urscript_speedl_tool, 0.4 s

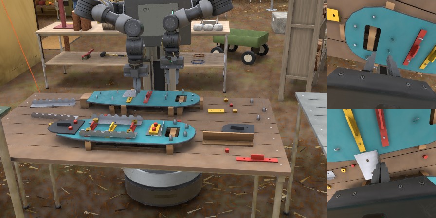R -140 603 1571, 0 100 0, 99 0 -14, 2. L 26 603 1680, 0 100 0, -99 0 13, 32. Base. Camera 734, -1 41 91, 100 3 0

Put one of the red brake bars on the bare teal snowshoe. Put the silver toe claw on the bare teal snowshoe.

speedl(in_tool([0.158, 0.225, 0.003, 0.00, 0.00, 0.00]), a=5) # right
rq_move(255) # right
speedl(in_tool([-0.045, -0.274, 0.000, -0.01, 0.00, -0.03]), a=5) # left
rq_move(181) # left
set_base([0.000, 0.000, 0.000])
